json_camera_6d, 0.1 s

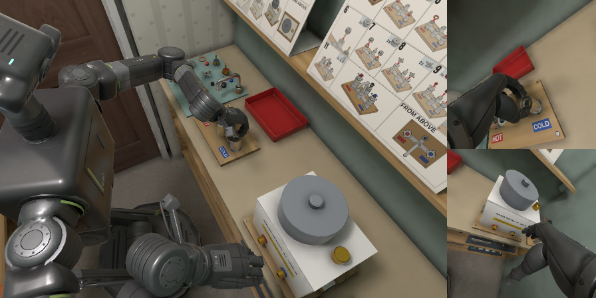R 9 247 556, 2 57 82, 99 -15 8, 96, tips 15 -12 123, 21 106 124, 4 106 125, -13 107 122, -28 104 102. L 45 -50 935, 2 57 82, -83 47 -31, 26, tips 15 -27 124, 24 -67 126, 6 -67 125, -10 -40 66, -22 -40 58. Base. Camera 834, -2 -57 -82
{"right": {"position": [0.009, 0.247, 0.556], "rotation": [-0.169, -0.811, 0.560, 0.986, -0.148, 0.083], "gripper": 0.096, "thumb": [0.015, -0.012, 0.123], "index": [0.021, 0.106, 0.124], "middle": [0.004, 0.106, 0.125], "ring": [-0.013, 0.107, 0.122], "little": [-0.028, 0.104, 0.102]}, "left": {"position": [0.045, -0.050, 0.935], "rotation": [0.562, 0.673, -0.481, -0.827, 0.472, -0.306], "gripper": 0.026, "thumb": [0.015, -0.027, 0.124], "index": [0.024, -0.067, 0.126], "middle": [0.006, -0.067, 0.125], "ring": [-0.010, -0.040, 0.066], "little": [-0.022, -0.040, 0.058]}, "base": [0.000, 0.000, 0.000]}

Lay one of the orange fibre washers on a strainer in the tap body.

{"right": {"position": [0.009, 0.247, 0.556], "rotation": [-0.169, -0.811, 0.560, 0.986, -0.147, 0.083], "gripper": 0.096, "thumb": [0.015, -0.012, 0.123], "index": [0.021, 0.106, 0.124], "middle": [0.004, 0.106, 0.125], "ring": [-0.013, 0.107, 0.122], "little": [-0.028, 0.104, 0.102]}, "left": {"position": [0.045, -0.055, 0.927], "rotation": [0.561, 0.673, -0.482, -0.827, 0.472, -0.305], "gripper": 0.026, "thumb": [0.014, -0.027, 0.125], "index": [0.024, -0.067, 0.126], "middle": [0.006, -0.068, 0.125], "ring": [-0.010, -0.040, 0.066], "little": [-0.021, -0.040, 0.058]}, "base": [0.000, 0.000, 0.000]}
